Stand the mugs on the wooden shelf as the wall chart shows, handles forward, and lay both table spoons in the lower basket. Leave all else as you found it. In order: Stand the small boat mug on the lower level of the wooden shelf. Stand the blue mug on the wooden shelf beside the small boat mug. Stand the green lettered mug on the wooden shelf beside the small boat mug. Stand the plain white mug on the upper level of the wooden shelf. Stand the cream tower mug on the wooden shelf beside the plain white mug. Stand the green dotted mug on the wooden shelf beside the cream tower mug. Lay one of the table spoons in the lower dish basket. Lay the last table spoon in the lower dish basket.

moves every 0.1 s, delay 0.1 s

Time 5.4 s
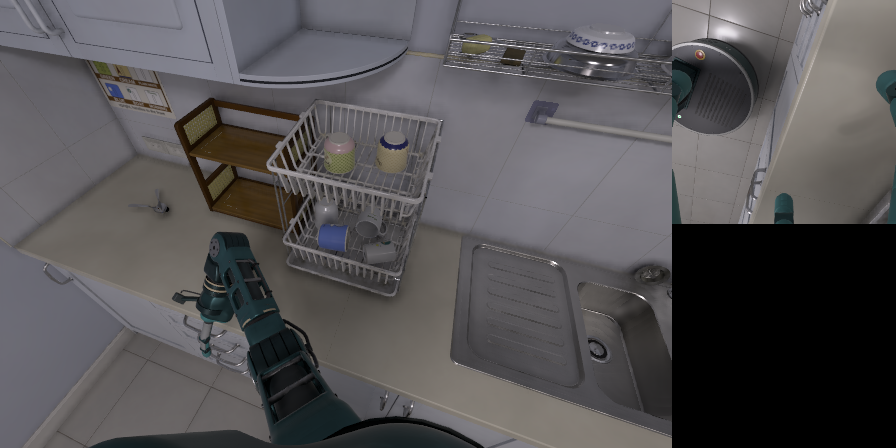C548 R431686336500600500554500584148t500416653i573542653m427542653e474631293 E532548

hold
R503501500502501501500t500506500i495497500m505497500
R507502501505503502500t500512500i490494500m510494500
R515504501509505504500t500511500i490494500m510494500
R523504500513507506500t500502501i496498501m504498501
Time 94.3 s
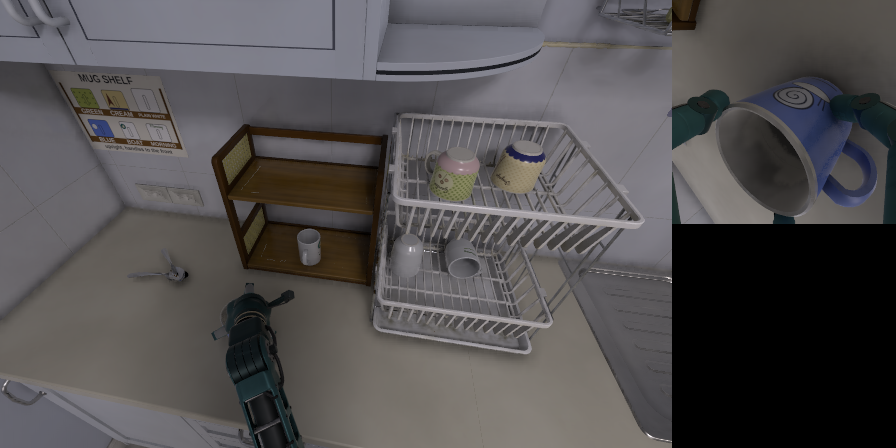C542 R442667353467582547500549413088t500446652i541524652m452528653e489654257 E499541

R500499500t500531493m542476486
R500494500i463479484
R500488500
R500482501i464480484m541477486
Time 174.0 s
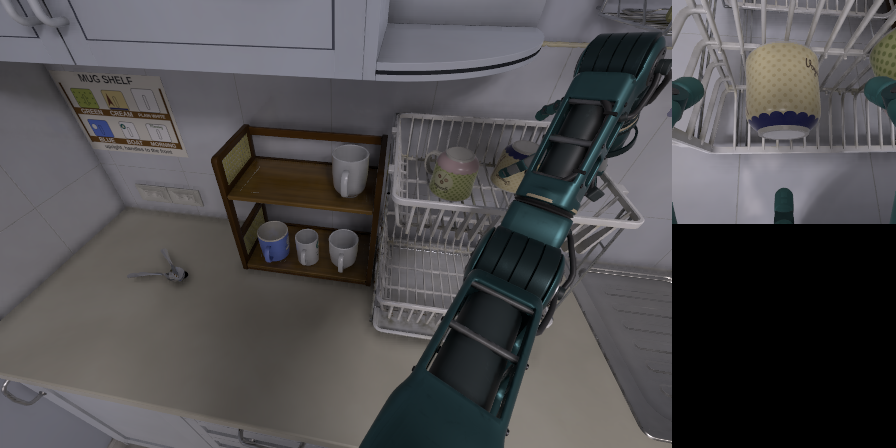C542 R594573382504570572417463541134t500425652i565538652m435538652e548573311 E499541

hold
hold
hold
hold
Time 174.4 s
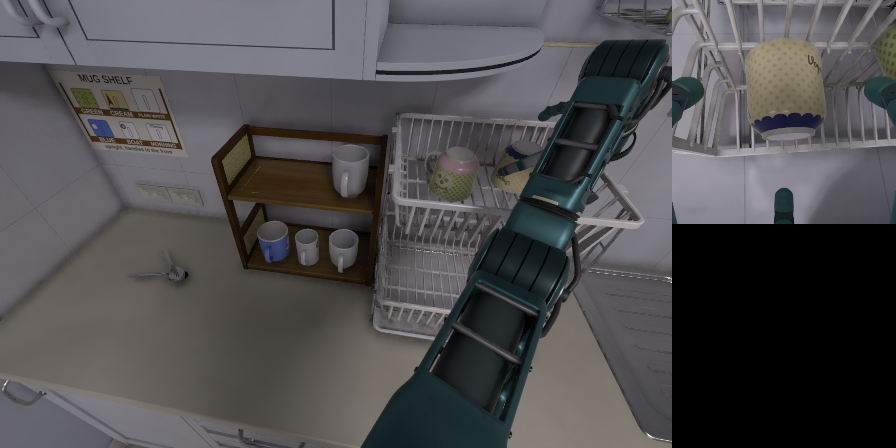C542 R595574384502567574420457541134t500425652i565538652m435538652e549573311 E499541

R500507508t500502500i498499500m502499500
R501514516t500508500i493496500m507496500
R500518521t500511500i490494500m510494500
R500517520t500509500i490494500m510494500
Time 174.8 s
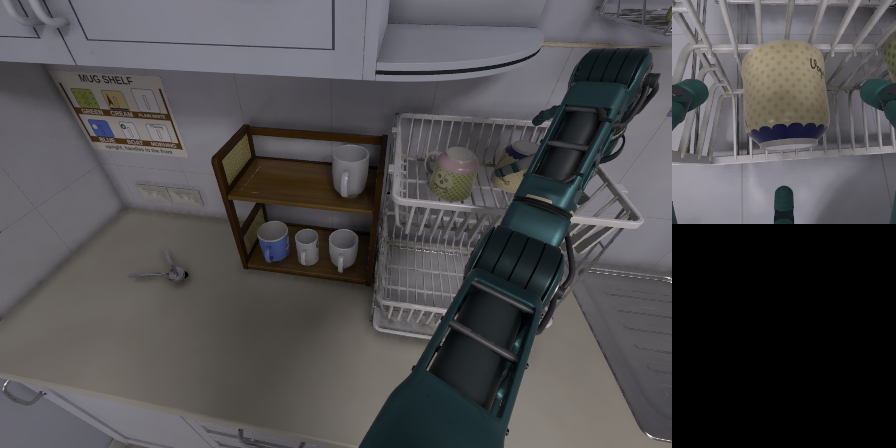C542 R595577387502567574419457541127t500428652i562536652m437536652e548573312 E499541

R500514516500500499500t500506500i496497500m504497500
R500511512t500498501
Rt500503501i488493500m512493500
R500502502t500498500i498499500m502499500
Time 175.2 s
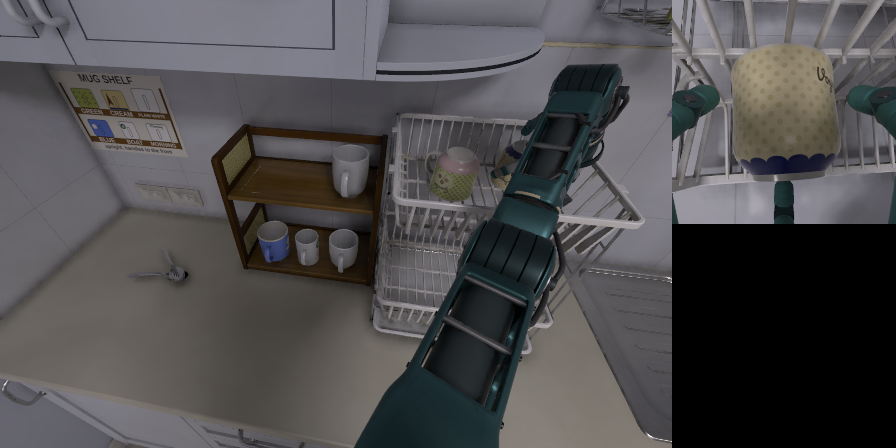C542 R595584394503567574419458541109t500436653i554531652m446531652e546572313 E499541

Rt500503500
hold
Rt500503500i497498500m503498500
Rt500505500
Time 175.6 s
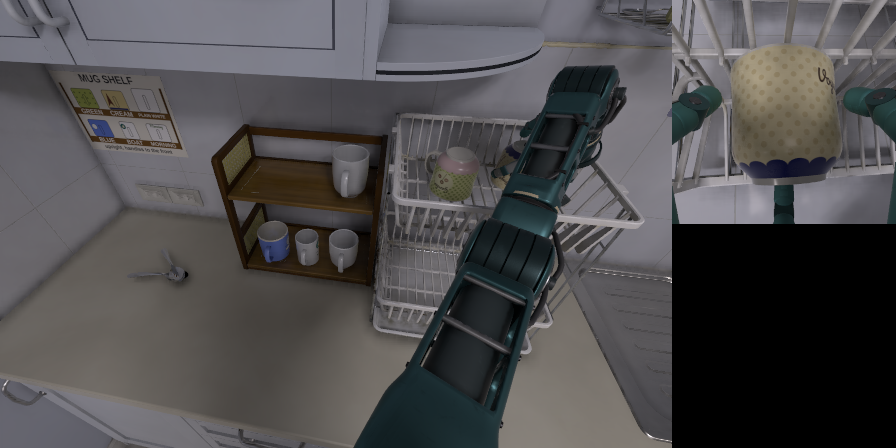C542 R595584394503567574419458541103t500439653i551530653m448530653e546572313 E499541

Rt500505500
Rt500504500i496498500m504498500
Rt500503500i496498500m504498500
Ri496498500m504498500
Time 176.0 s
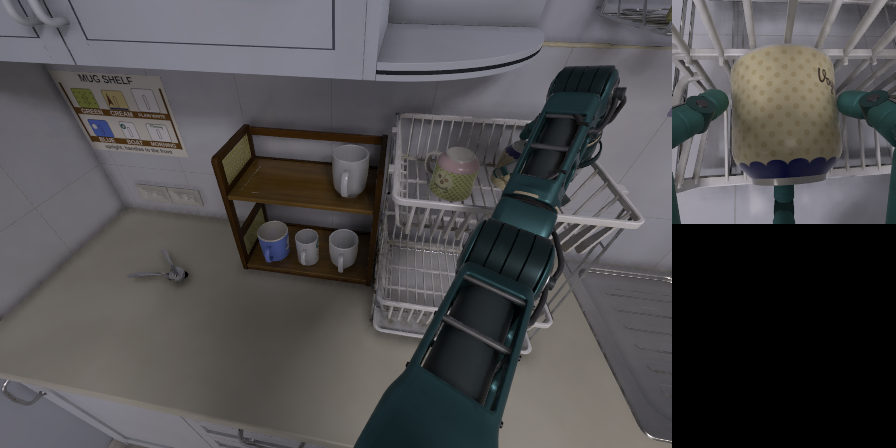C542 R595584394503567574419458541093t500444653i547527653m453527653e546572313 E499541

Rt500503500i500500499m504498500
Rt500504500i501500500m504498500
Rt500504500m501500500
Rt500501500i498499501m501499500
Rt500512499i483490498m516491497
Rt500524495i468481491m531482490
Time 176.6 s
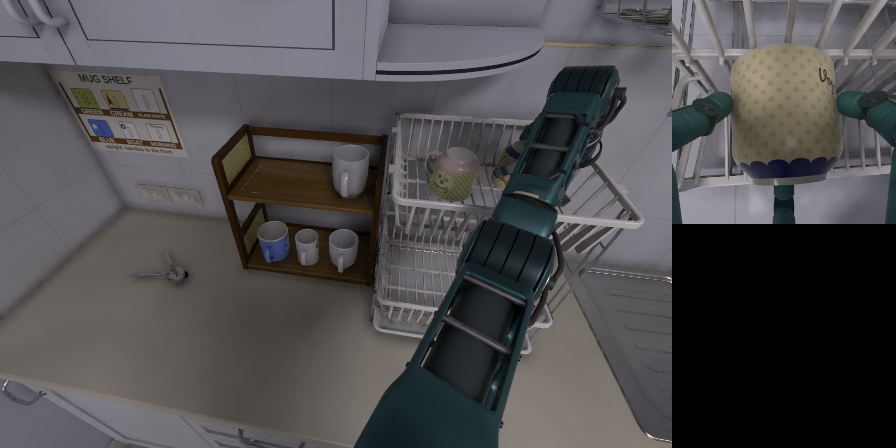C542 R595584394503567574419458541087t500448653i546526653m457525653e546572313 E499541

R500499500t500533491i459477484m540477483
R500494500i460477485m539478484
R500488500
R500482500
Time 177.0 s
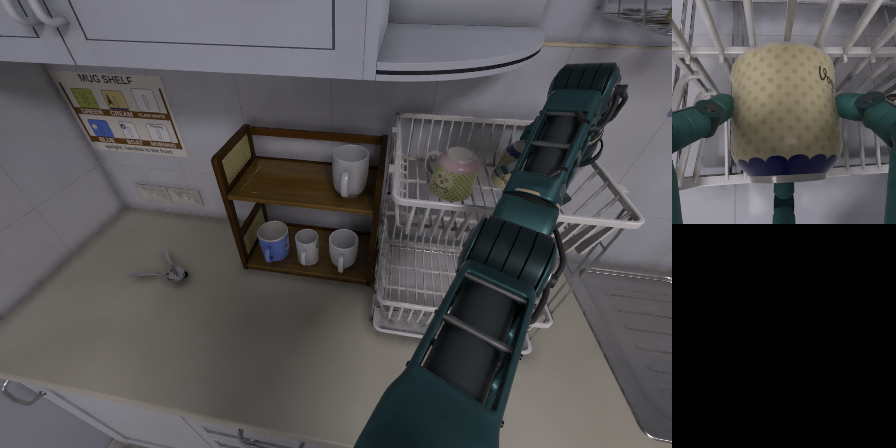C542 R595583394503568574419458541081t500450652i544525652m460523652e546571313 E499541

R500480500t500530492
R499486499
hold
R500498499
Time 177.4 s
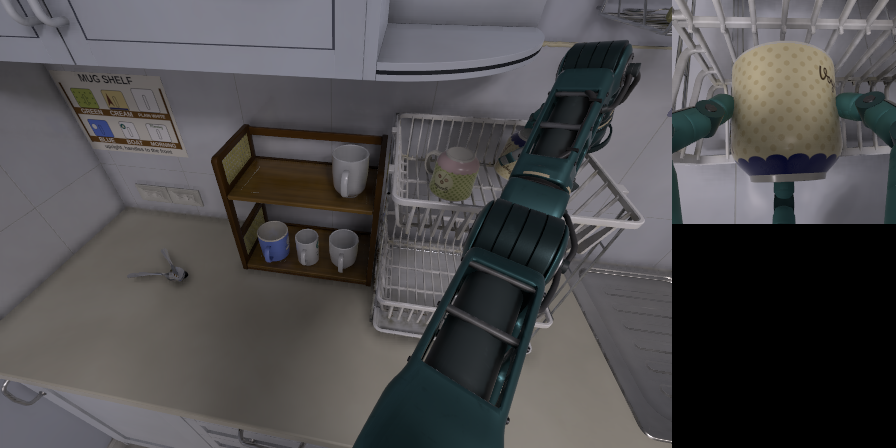C542 R595577394503567574419458541081t500451652i544525652m460523652e546564313 E499541

hold
hold
hold
hold
hold
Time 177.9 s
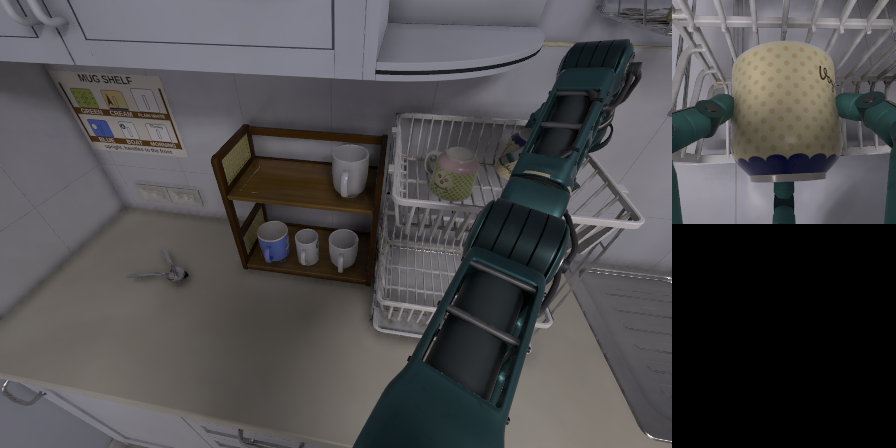C542 R595577394503567574419458541081t500451652i544525652m460523652e546564313 E499541

R499499498
hold
hold
hold
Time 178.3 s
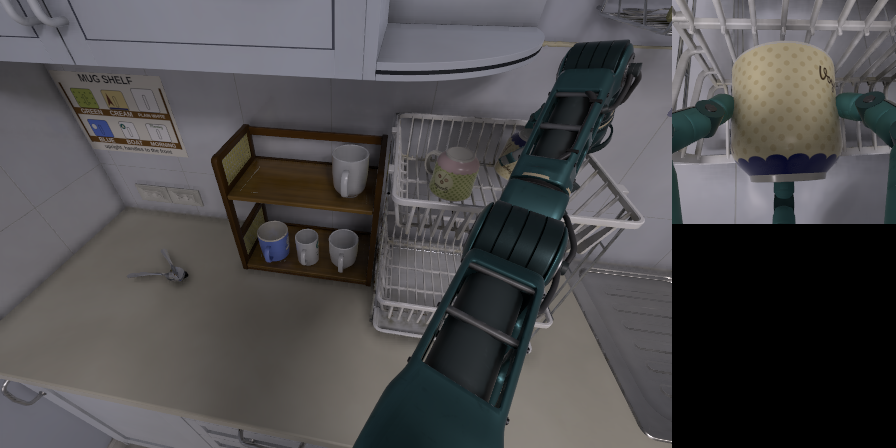C542 R595577394503568574419458541081t500451652i544525652m460523652e546565313 E499541

R496495497500500497500
R492492493499499494500
R486490488498498489500
R481487483497498485500
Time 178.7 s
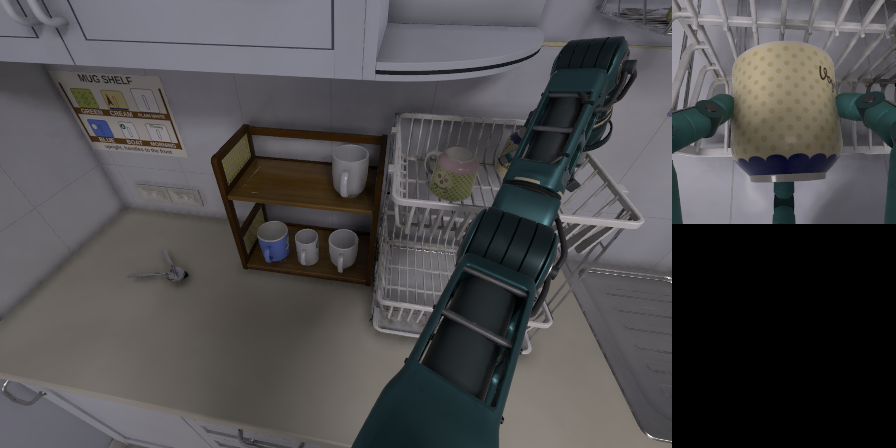C542 R594575392506568573417463541081t500451652i544525652m460523652e545568314 E499541

R474485477498498481500
R468484472498498477500i460477484m537479485
R462485469498498475500
R458484468497498474500
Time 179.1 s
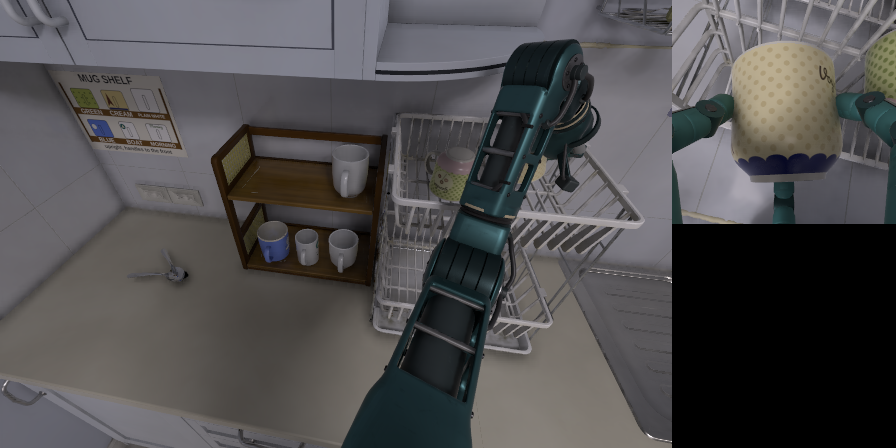C542 R585570384521567571409485540081t500451652i544525652m460523652e538583317 E499541

R450483466496498473500
R443483465495498471500
R439483466494499472500
R437484467493500474500
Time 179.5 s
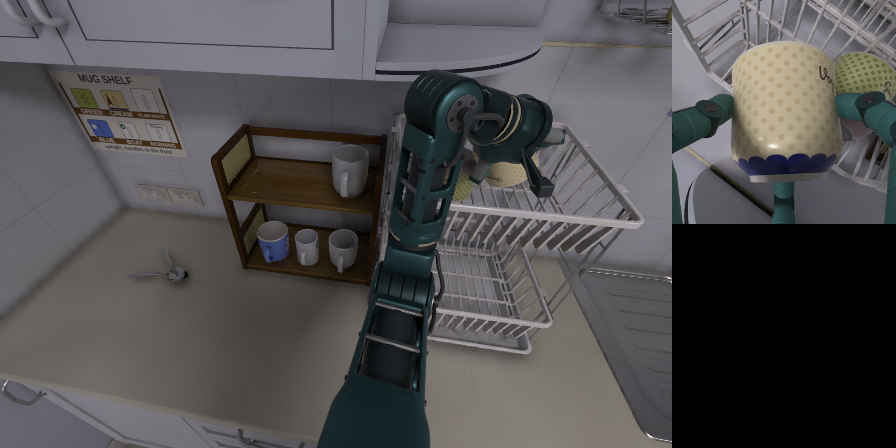C542 R563562369546556569411527537081t500451652i544525652m460523652e520597321 E499541

R436484468492501477500
R437486469491501480500
R438490469490502483500
R438495469489503485500
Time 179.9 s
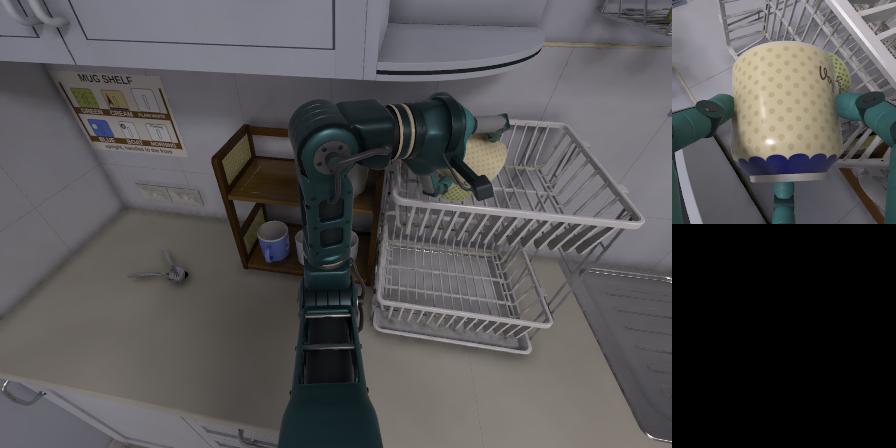C542 R542556358561548563423554533081t500451652i544525652m460523652e493604322 E499541

R440503471489503487500
R443509474490502490500
R449516479491501492500
R453522484491500494500
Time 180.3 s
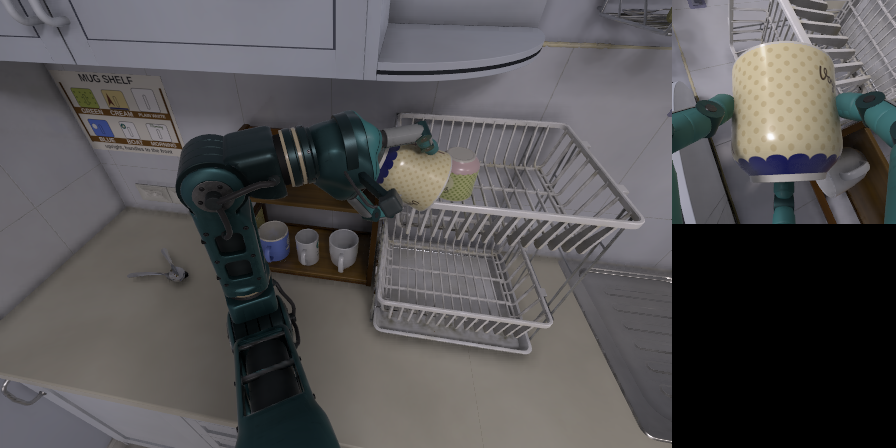C542 R515558344572544554436572526081t500451652i544525652m460523652e468610314 E499541

R455532490492498494500
R454539495493496495500
R453546498493495495500
R454550500493494495500
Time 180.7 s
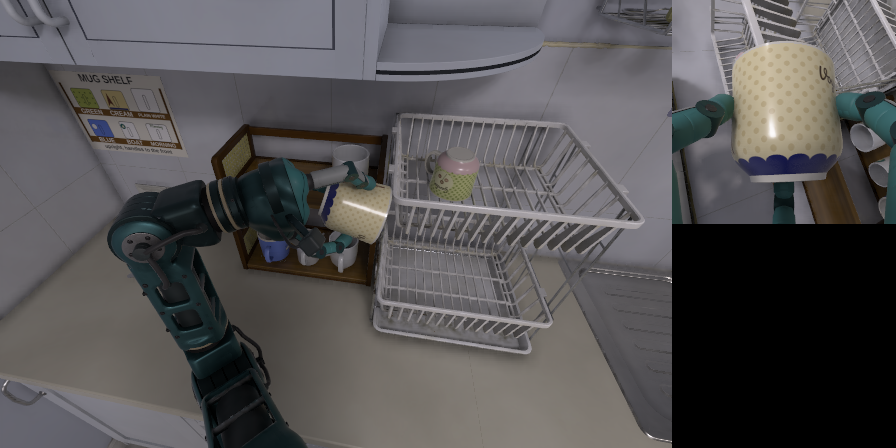C542 R496572341573544552441579516081t500451652i544525652m460523652e456622299 E499541

R455554502494493495500m537480486
R456554502494492495500
R456554502494491495500
R457554502495491494500
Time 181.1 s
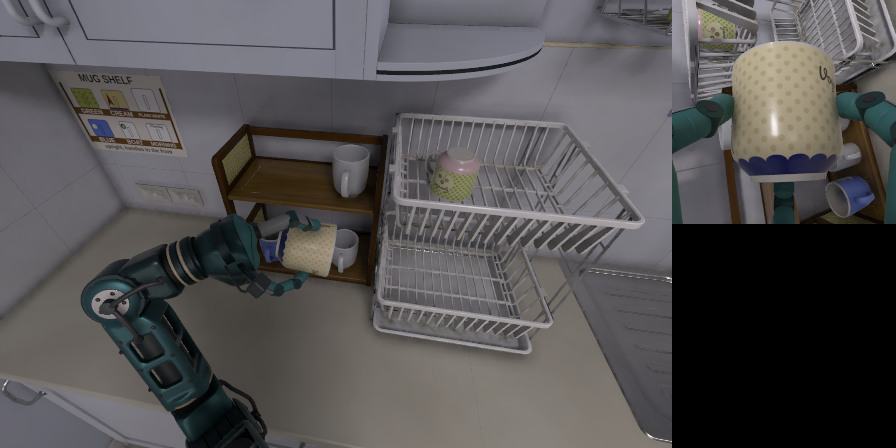C542 R480591342572543555446584505081t500451652i544525652m460523652e456635283 E499541

R457554502495491494500
R457555501495490495500
R457555501495489495500m537480486
R458555501496489495500m537480486
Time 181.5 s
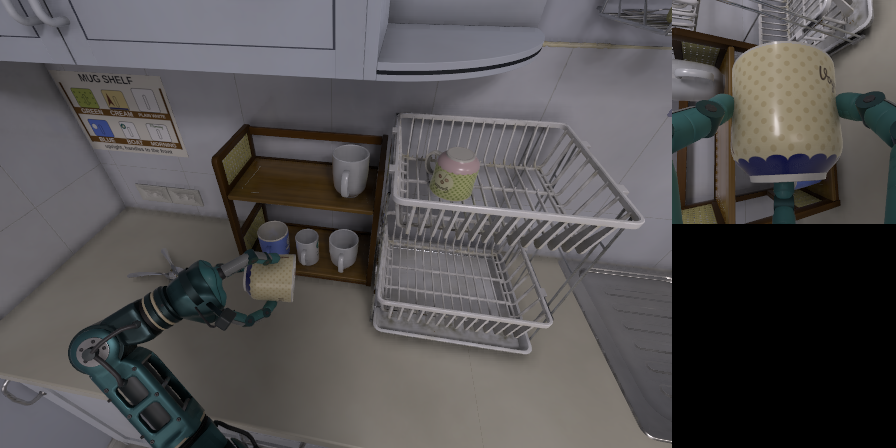C542 R460617343567541562454589490081t500451652i544525652m460523652e459642272 E499541

R458554501496489495500m537480486
R458554500496488495500m537480486
R458554499495487495500m537480486
R460553499495487495500m537480486
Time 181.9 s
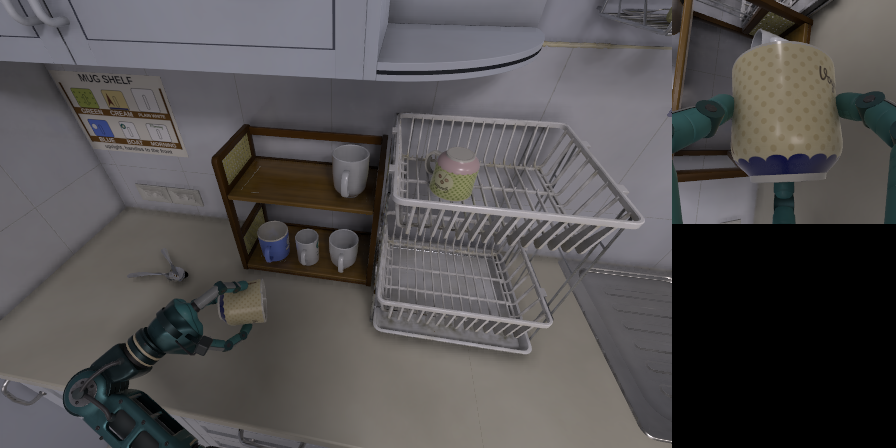C542 R442639343560539570464591479081t500451652i544525652m460523652e458643266 E499541

R464549499496488496500m537480486
R468544499496488497500m537480486
R474538499496489497500m537480486
R480533499497491498500m537480486
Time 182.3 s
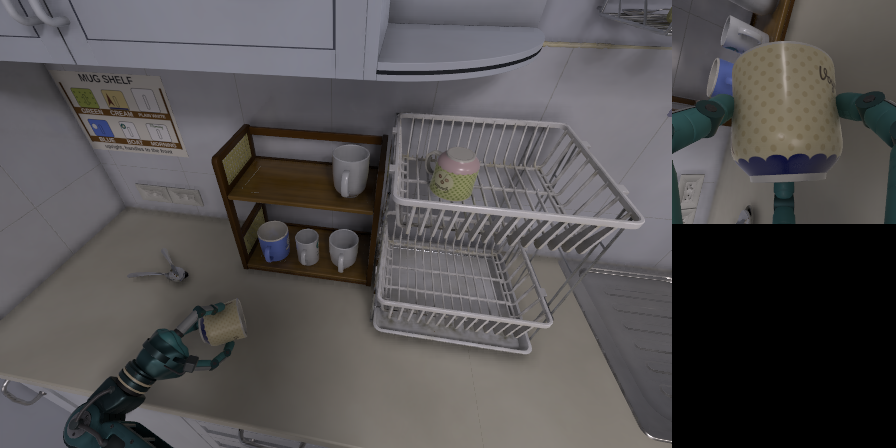C542 R428659343550540577475592469081t500451652i544525652m460523652e454641265 E499541

R488527500498495499500m537480486
R495521500m537480486
R499515500499499500500m537480486
R500510499m537480486
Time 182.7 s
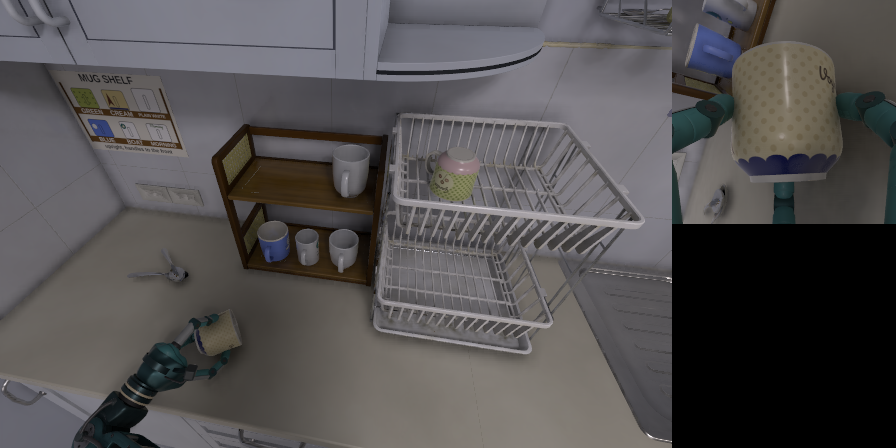C542 R424670343546541579478591465081t500451652i544525652m460523652e449639265 E499541

R500505500m537480486
Rm537481486
R500499500m537481486
Rm537481486
Rt500523495i469482490m529485491
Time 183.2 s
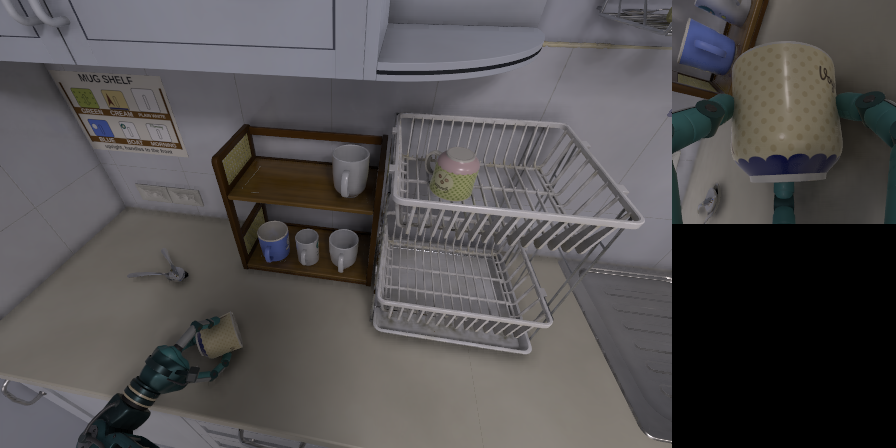C542 R423672343545542579479591464081t500451652i544525652m460523652e448638266 E499541

Rt500508499i489493499m510495499
Rt500499500i501500500m500500501
Rt500499500m499500500
Rt500498500i501500500m499501500
Rt500498500i501500500m499501499
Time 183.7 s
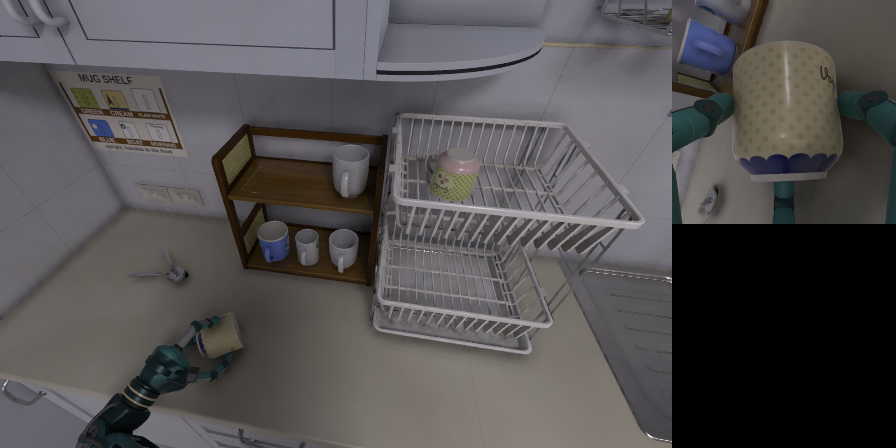C542 R423672343545542579479591464085t500449652i546527652m458524653e448638266 E499541

Rt500495500i504502500m495503500
Rt500493500i506504500m491505500
Ri504503500
Ri501501500m496502500
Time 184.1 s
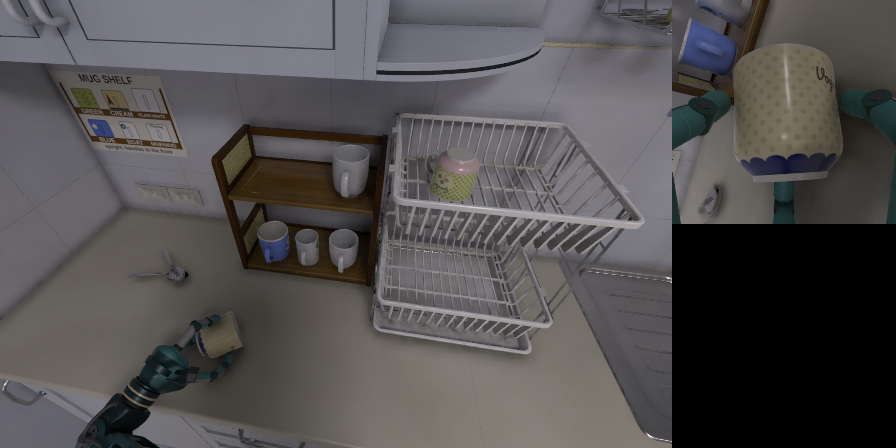C542 R423672343545541579479591465096t500444652i550529653m453527653e448638266 E499541

hold
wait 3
R500501501
hold
R500501501
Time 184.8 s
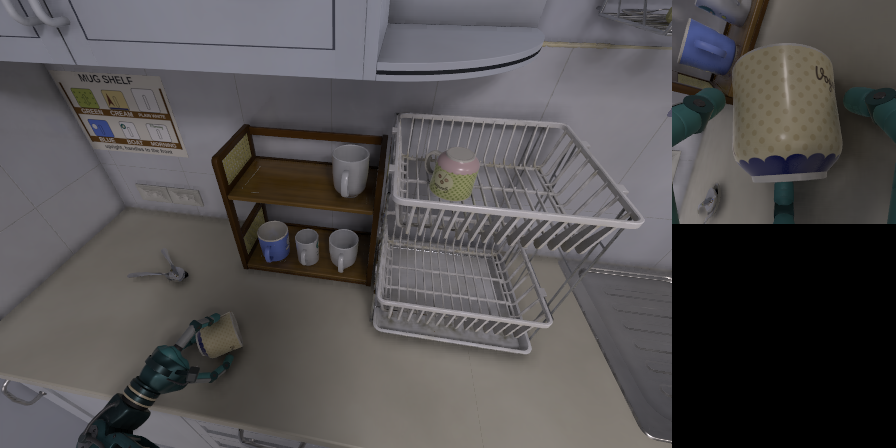C542 R423672343545541579479591464102t500441652i551530653m449530653e448638266 E499541

hold
hold
R496495491t500497500i502501500m498501500
R491491483t500493500i505503500m495503500
R489489479500500502500m495503500
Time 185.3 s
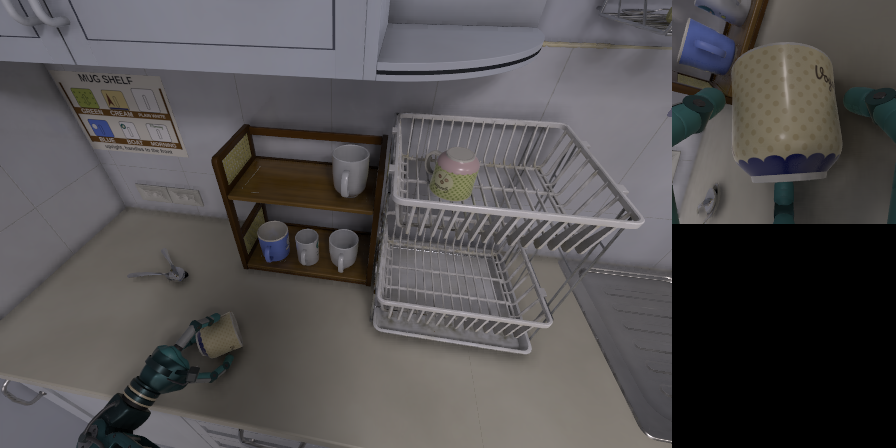C542 R423672342545541579479591465102t500441652i552530653m448530653e448638265 E499541

R492489482501501506500
R497490489503501513500
R502492495504502519500
R506492498505503528500
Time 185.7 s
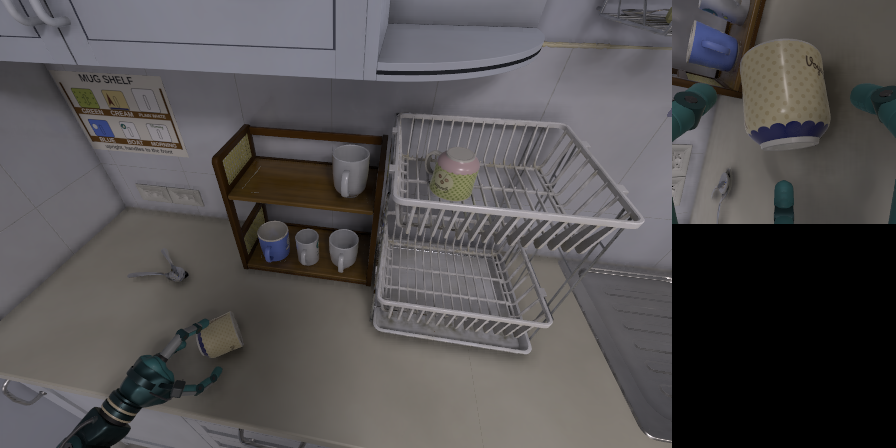C542 R419668336542544579470589466113t500435652i556532653m444532653e450640261 E499541

R509490499505504536500
R512490499506505542500
R513492499505506544500
R515494499504507545500
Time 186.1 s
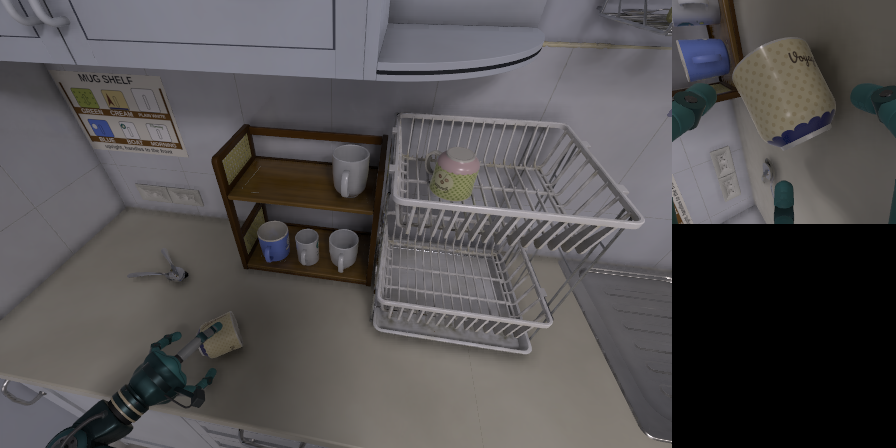C542 R422664335522554581430567475114t500435652i556532653m444533653e458645259 E499541

R515496500503508545500
R515498500501509545500
R514500501499510545500
R514500501496511545500
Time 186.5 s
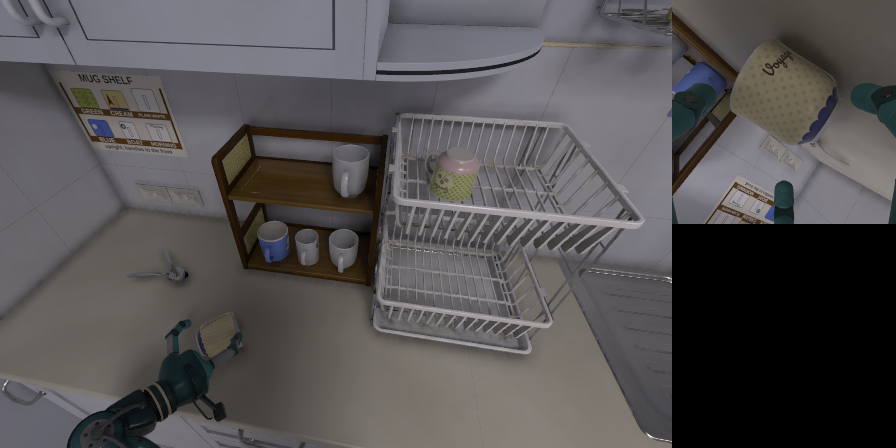C542 R427663335495556583402512486114t500435652i556532653m444533653e470650256 E499541

R512501502493512545500
R511501503489513545500
R509500505486513544500
R507499506484513543500
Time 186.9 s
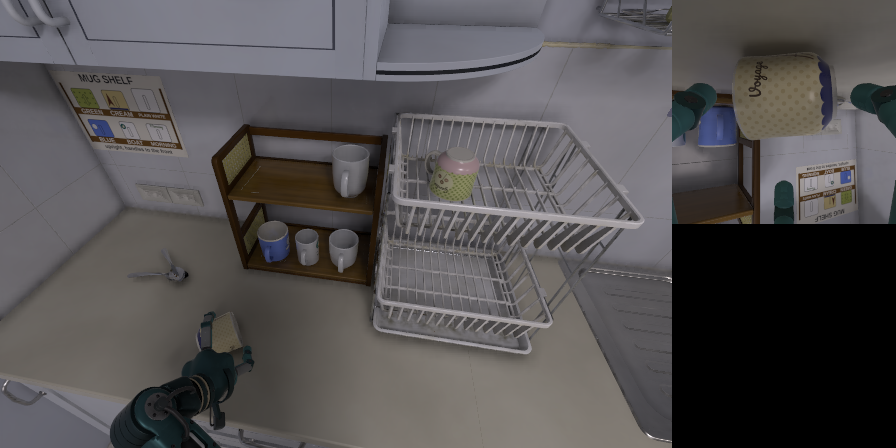C542 R431663335474553581414450505114t500435652i556532653m444533653e480653255 E499541

R505499506482513541500
R504500506480513539500
R503500506478513537500
R503501506475513536500
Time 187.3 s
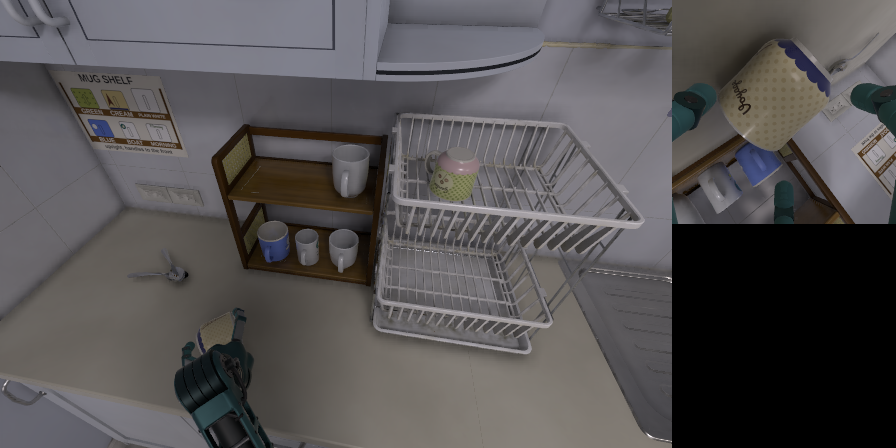C542 R433663337460551576452418531114t500435652i556532653m444533653e485654257 E499541

R503501506473512535500
R504501506470513533500
R505501507468513532500
R505500508465513530500
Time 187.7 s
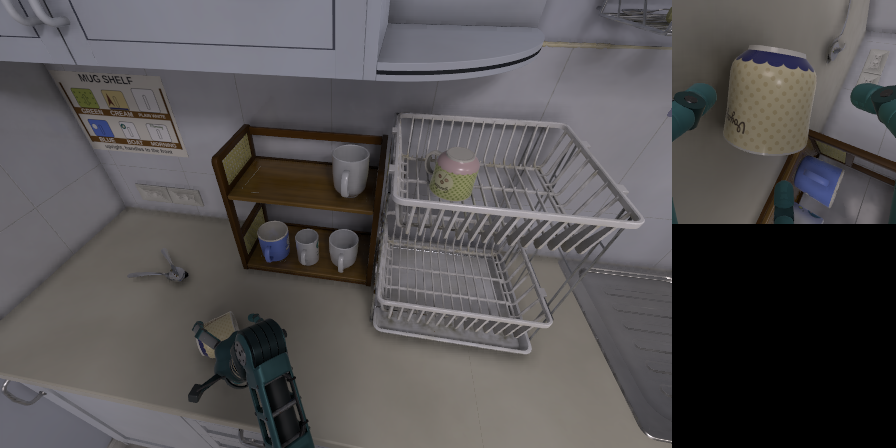C542 R435663340446554565510428568114t500435652i556532653m444533653e489653262 E499541

R506499509463513528500
R506498510462512524500
R507499511461512522500
R507499512459511519500
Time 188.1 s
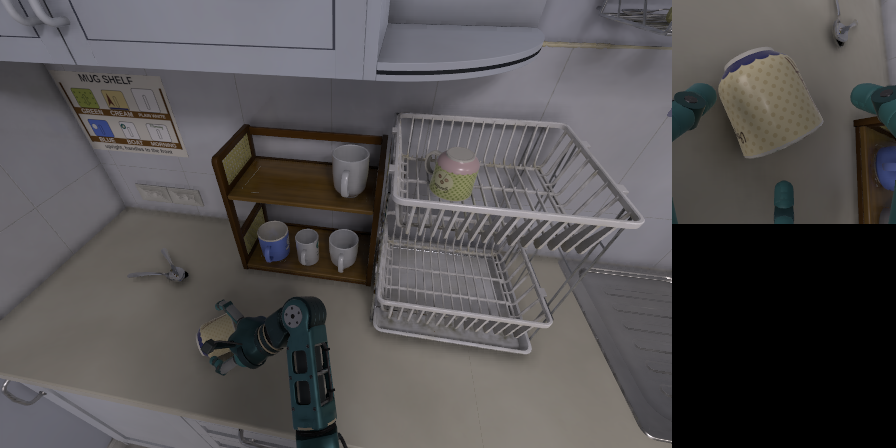C542 R438663343435559547545480587114t500435652i556532653m444533653e492651271 E499541

R507499512458510516500
R507499512458509514500
R507501511459508512500
R506502510461506510500
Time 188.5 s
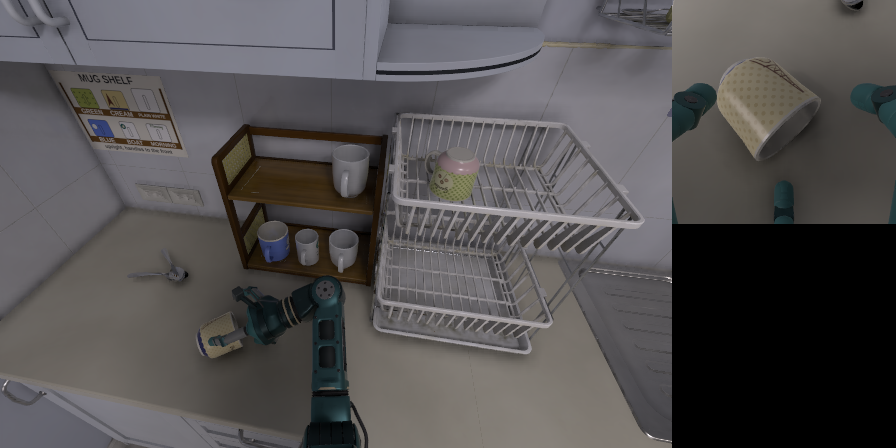C542 R440663347426562525554534576114t500435652i556532653m444533653e495646283 E499541

R505502508463505508500
R504502507467504506500
R502502505472503505500
R501502504478503503500
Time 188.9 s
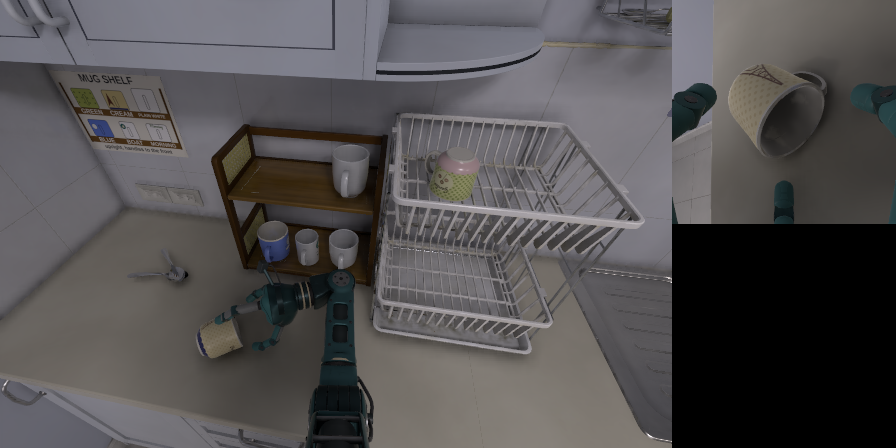C542 R442663350418556495551578536114t500435652i556532653m444533653e497639294 E499541

R501502503483502502500
R501501501490501501500
hold
hold
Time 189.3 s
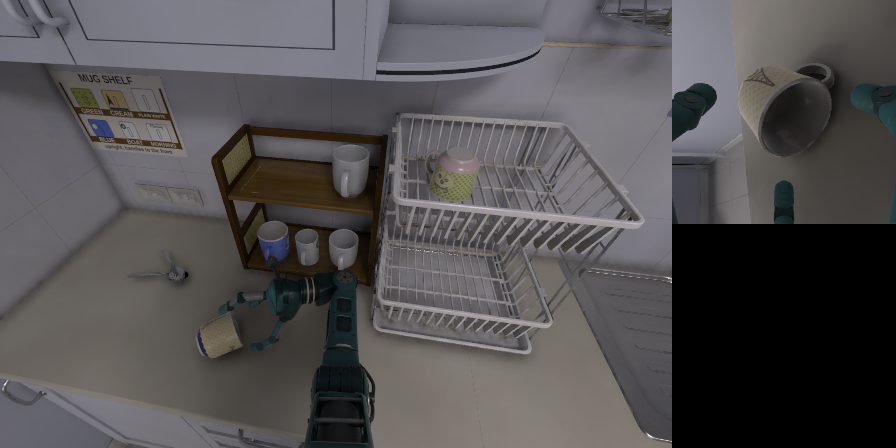C542 R443664351415550484549586514114t500435652i556532653m444533653e498635299 E499541

hold
R491505498499500500500
R482510497
R477512496499500500500
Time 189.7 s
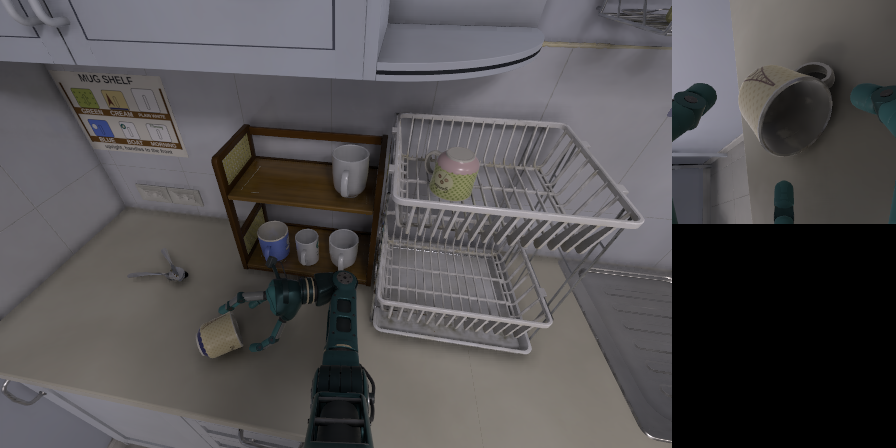C542 R442664351415550483549586513114t500435652i556532653m444533653e497636299 E499541

R478512496
R482511496
R487508497
R493504498
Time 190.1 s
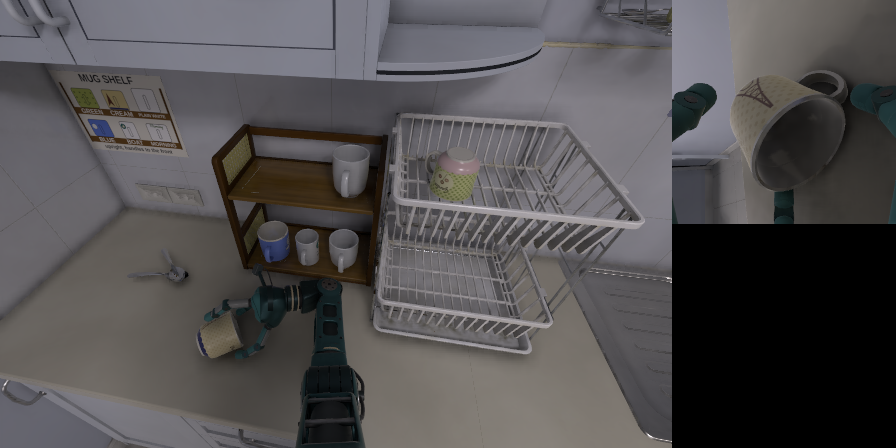C542 R433669349415550483549587512114t500435652i556532653m444533653e493636298 E499541

hold
hold
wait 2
Rt500508500i498499500m502499500
Rt500510500i496498500m504498500
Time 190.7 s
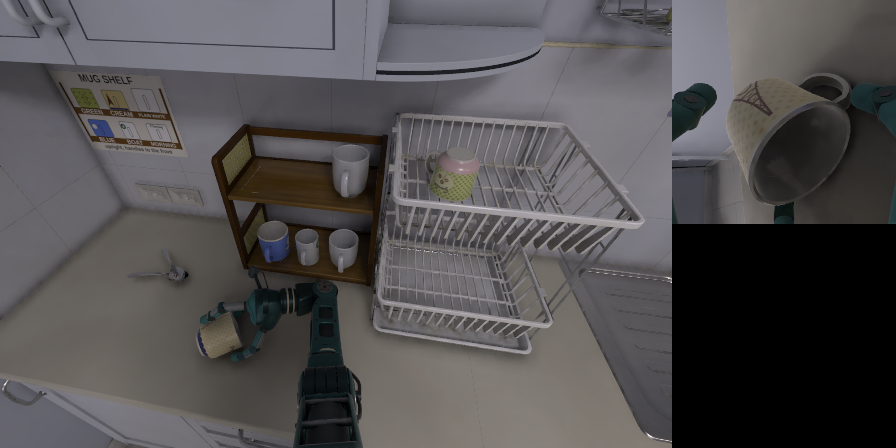C542 R431670349415550483549587512113t500435652i556532653m444533653e492636298 E499541

Rt500507500
Rt500501500i496498500m504498500
Ri496498500m504498500
Ri496498500m504498500
Rt500501500i496498500m504498500
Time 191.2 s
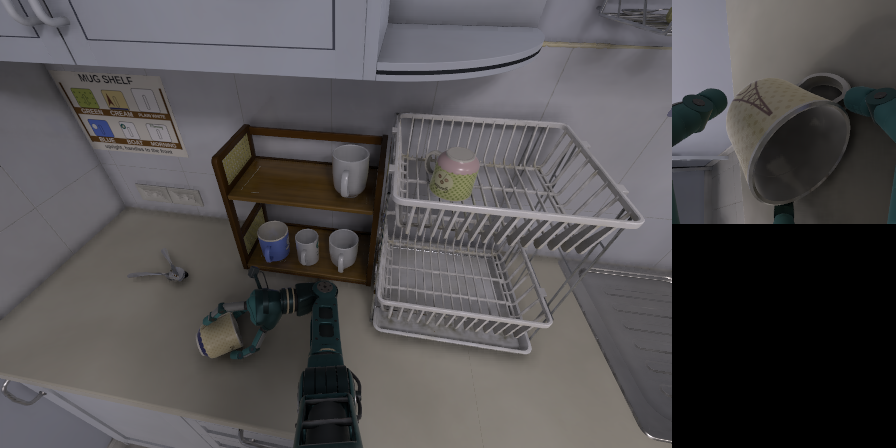C542 R431670349415550483549587512101t500443652i551530652m449530652e492636298 E499541

Rt500503500i496498500m504498500
Ri496498500m501500500
Rt500503500i501500500
Rt500504500
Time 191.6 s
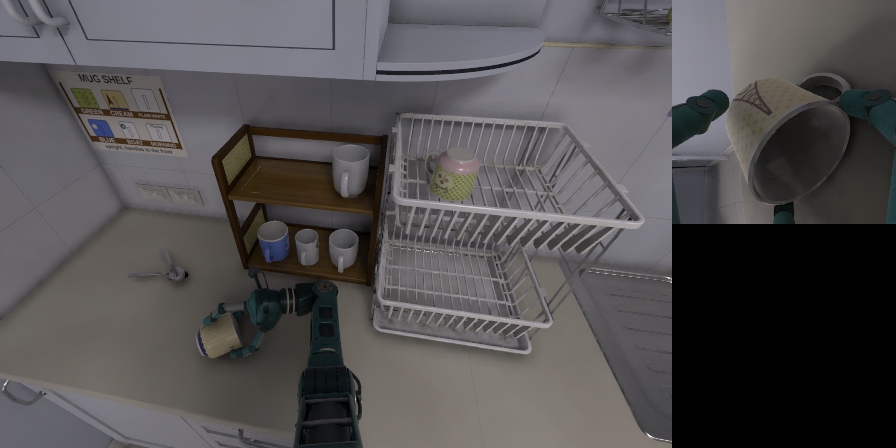C542 R431670349415550483549587512096t500444652i548528652m451528652e492636298 E499541

Rt500505500
Rt500505500
Rt500505500
Rt500505500
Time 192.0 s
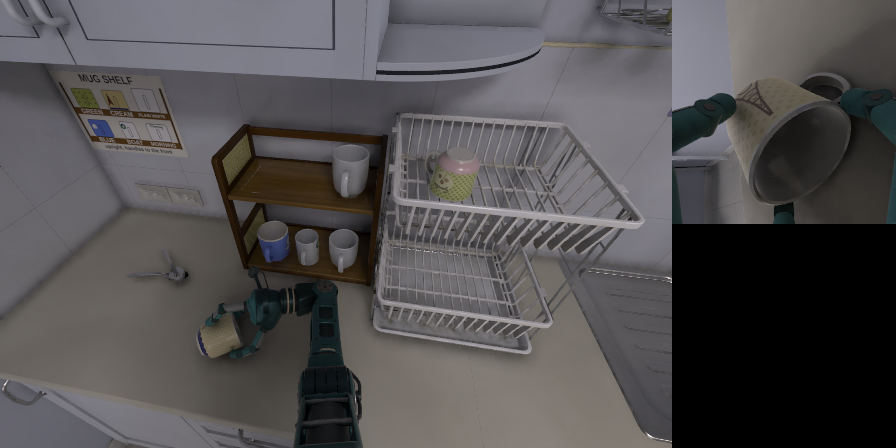C542 R431670349415550483549587512092t500451652i549528652m451528652e492636298 E499541

Rt500505500
Rt500505500
Rt500506499i491495500m509495500
Rt500517496i475486496m525486496
Rt500528491i462478489m539478489
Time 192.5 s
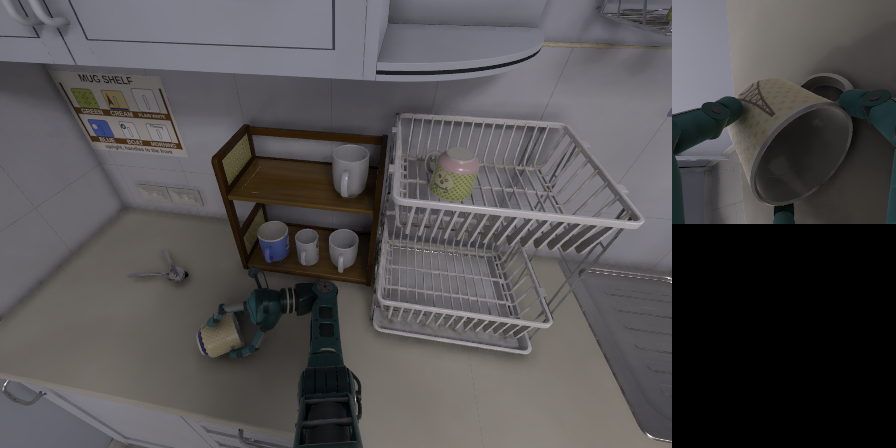C542 R431670349415550483548587512087t500456652i547527653m452528653e492636298 E499541

Rt500531490i460477487m542476486
Rt500530490
R499500500t500529490
R499495500
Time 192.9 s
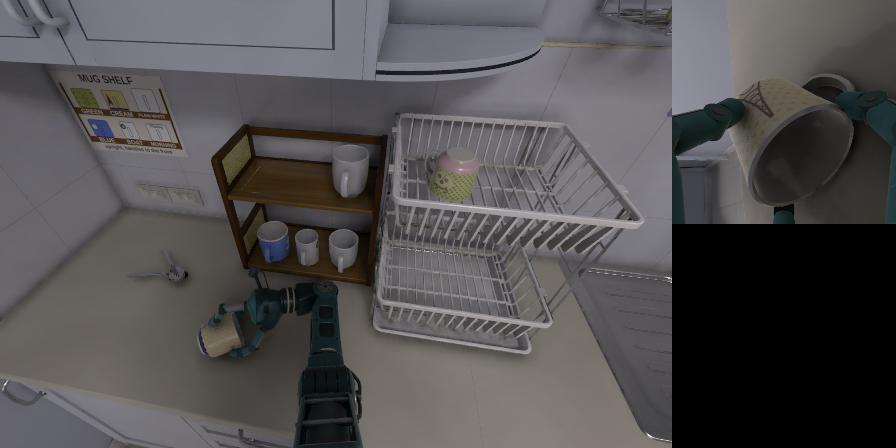C542 R431670349415550483548587512083t500457652i545526652m453527652e492636298 E499541

R499489500i462478487
R500482500
R500481499
R501486499
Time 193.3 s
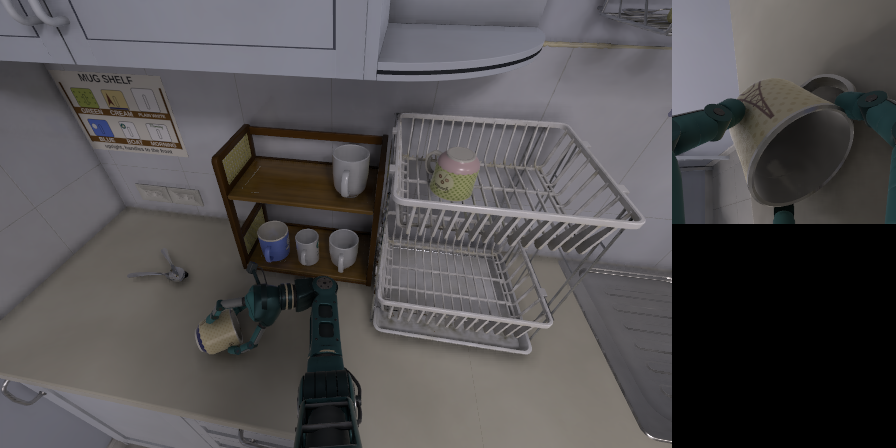C542 R431667349415550483549586512083t500458652i545526652m453527652e493637297 E499541

hold
Ri462479488
hold
R500499501501500501500i462480488
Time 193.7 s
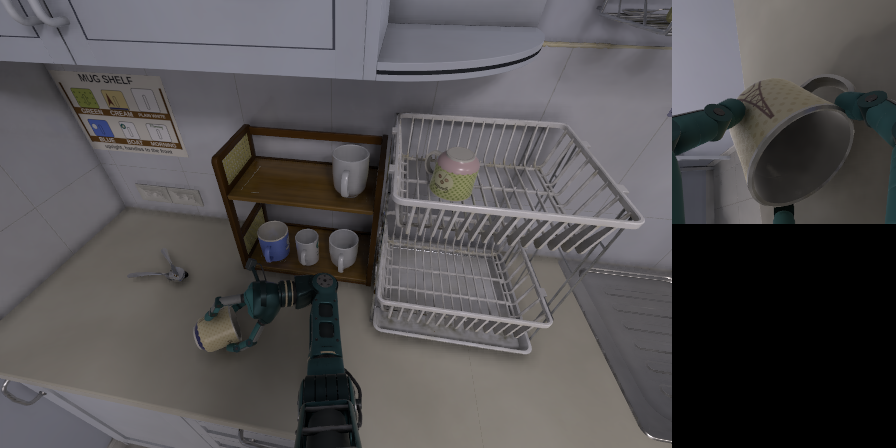C542 R431663349415550483549586512083t500458652i545526652m453527652e493638296 E499541

R499498501507499501500i462480488
R498497502515497502500t500528491i462480488m541475486
R496496504524496503500i462480488m541475486
R495495507532495504500i462480488m541475486
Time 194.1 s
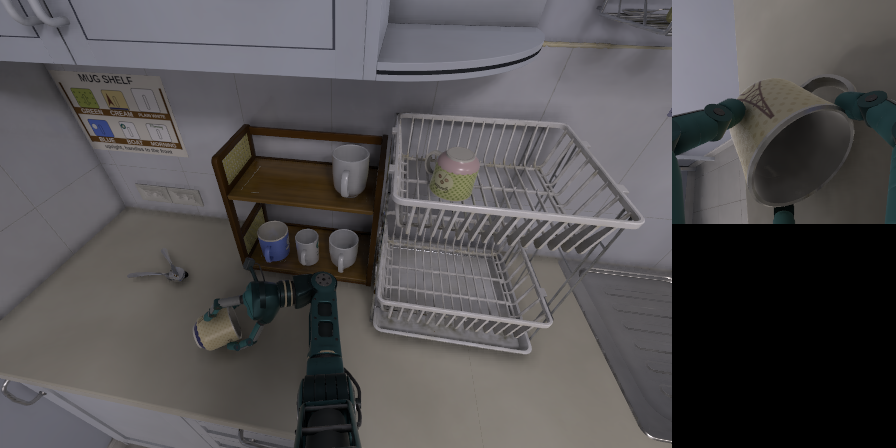C542 R431663349415551486548585522083t500458652i545526652m453527652e492638296 E499541

R494496508538494505500i461480488m541475486
R493496509542493505500i461480488m541475486
R493498509544492504500i461480488m541475486
R493499509545492504500i461481488m541475486
